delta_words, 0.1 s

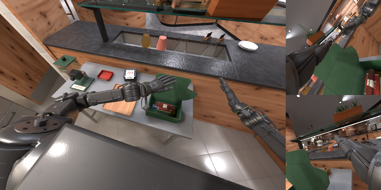R 394 436 312, -77 38 52, 35 -42 84, 26, tips 47 87 62, 23 122 80, 4 129 85, -15 122 82, -33 102 73. L 107 424 314, 43 84 32, -76 53 -38, 25, tips 46 -87 62, 22 -121 81, 4 -129 86, -15 -122 82, -34 -103 72. Base. Head 17 56. Camera 1501, 0 83 56, 100 0 0

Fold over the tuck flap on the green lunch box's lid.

R left 32 down 36 away 19 tipnear 13 cw 6 tipleft 30t501500500i500499501r500500500l500502498 L right 0 tipaway 0 close 1t500500500i500499499m500500500r500500499l500501501 B500500500
